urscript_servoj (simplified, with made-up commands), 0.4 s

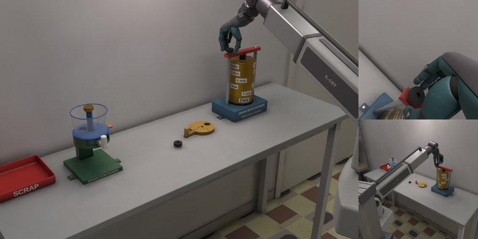R joints 31 111 166 10 -76 -19, 675 -322 284, -2 -3 -100, 98 -21 -1, 40, tips 15 21 122, 21 76 123, 4 75 123, -13 81 120, -27 84 106. Torso joints 503. Camera -3 1144 765, 47 -77 -44, -85 -52 0
servoj([0.5352, 1.9398, 0.166, 0.1670, -1.3291, -0.3232])
rq_move(146)
set_thumb([0.015, 0.021, 0.122])
set_index([0.021, 0.076, 0.123])
set_middle([0.004, 0.075, 0.123])
set_ring([-0.013, 0.081, 0.120])
set_little([-0.027, 0.084, 0.106])
set_torso([0.503])

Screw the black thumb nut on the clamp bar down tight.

servoj([0.6205, 1.9132, 0.212, 0.5267, -1.5395, -0.9413])
rq_move(150)
set_thumb([0.015, 0.020, 0.122])
set_index([0.021, 0.074, 0.123])
set_middle([0.004, 0.074, 0.124])
set_ring([-0.013, 0.076, 0.120])
set_little([-0.027, 0.081, 0.107])
